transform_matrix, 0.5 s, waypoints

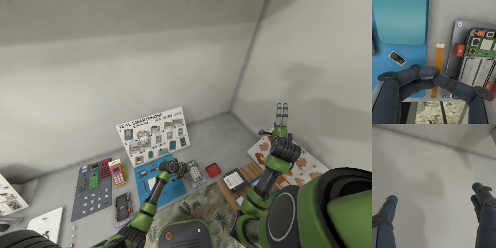R 501 -539 1274, 87 -46 19, -3 34 94, 126, tips 0 -75 146, 12 74 147, -12 74 147. L 451 -34 801, 2 -9 -100, 29 -95 9, 0, tips 0 7 128, 12 -6 130, -12 -6 130. Base. Camera 112 -12 1707, 67 -9 -73, -13 -99 0
right matrix: 0.498 -0.030 0.867 0.501 0.820 0.341 -0.459 -0.539 -0.282 0.939 0.195 1.274; gripper: 0.126; thumb: 0.000 -0.075 0.146; index: 0.012 0.074 0.147; middle: -0.012 0.074 0.147
left matrix: 0.957 0.290 0.025 0.451 0.291 -0.953 -0.087 -0.034 -0.002 0.090 -0.996 0.801; gripper: 0.000; thumb: 0.000 0.007 0.128; index: 0.012 -0.006 0.130; middle: -0.012 -0.006 0.130
base: 0.000 0.000 0.000

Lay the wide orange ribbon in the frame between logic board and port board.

right matrix: 0.497 -0.028 0.867 0.500 0.821 0.341 -0.459 -0.539 -0.283 0.940 0.193 1.274
left matrix: 0.954 0.296 0.035 0.463 0.298 -0.950 -0.088 -0.119 0.007 0.094 -0.996 0.795; index: 0.012 -0.004 0.129; middle: -0.012 -0.005 0.129
base: 0.000 0.000 0.001
